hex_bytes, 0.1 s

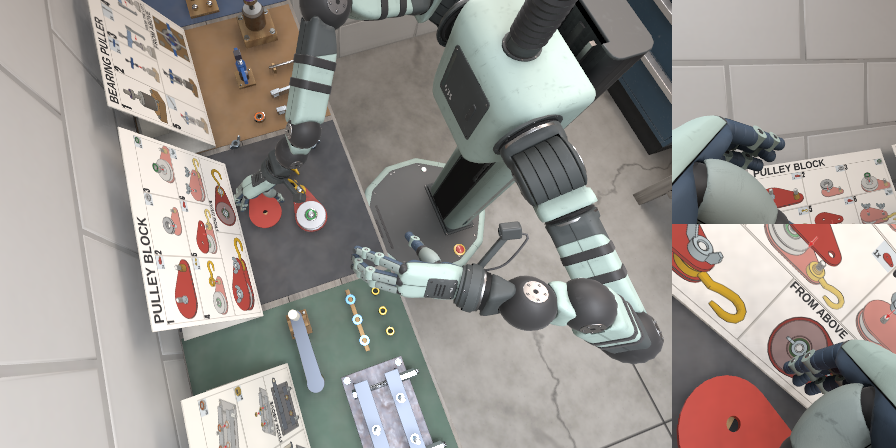R -175 901 334, 1 99 -11, -98 -1 -20, 81, tips 13 -10 103, 18 89 104, 3 89 105, -10 90 102. L 79 553 140, -55 52 66, 83 41 37, 81, tips 13 10 103, 18 -89 104, 3 -89 105, -11 -90 102. Base. Camera 957, 1 95 30, 100 -1 0

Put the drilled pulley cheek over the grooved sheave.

7FF7FB802800800800000800800800800800800800800800800800800804803800800800800000800800800800800800800800800800800800800800800
